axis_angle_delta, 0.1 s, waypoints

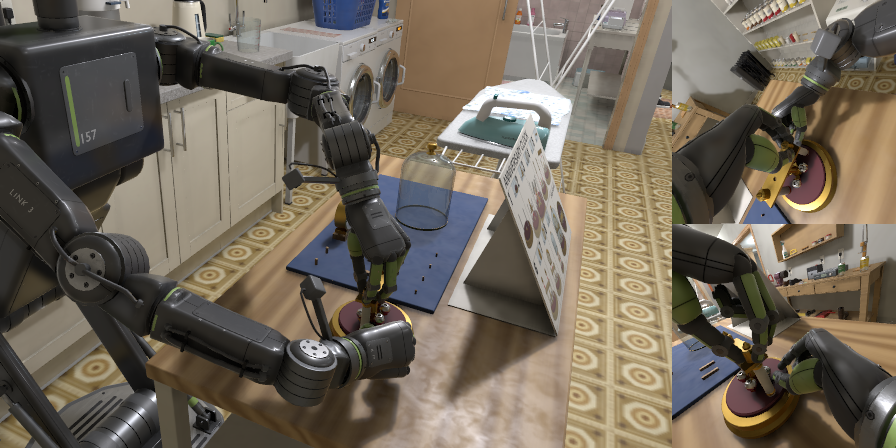R 637 -11 44, -25 80 -54, 89 41 21, 0, tips 18 38 124, 16 57 126, 6 44 75, -10 40 66, -21 39 59. L 601 -17 114, 0 2 -100, -83 55 1, 7, tips 15 -36 124, 24 -57 126, 6 -57 125, -9 -41 57, -21 -40 52. Base. Camera 814 -677 596, -34 81 -47, 91 41 6

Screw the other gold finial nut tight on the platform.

right position: -0.3 -0.1 -1.3; rotation: -0.96 -0.05 0.28 0.9; gripper: 1.0; thumb: -1.9 -1.4 0.0; index: 0.0 0.0 0.0; middle: 0.0 0.0 0.0; ring: 0.0 0.1 0.0; little: 0.0 -0.1 0.0
left position: 0.1 0.0 -0.1; rotation: 0.00 0.01 -1.00 27.8; gripper: 0.0; thumb: 0.1 -1.1 -0.4; index: -0.1 0.6 -0.2; middle: 0.1 0.3 -0.1; ring: 0.0 0.0 -0.1; little: 0.0 0.0 0.0
base: 0.0 0.0 0.0
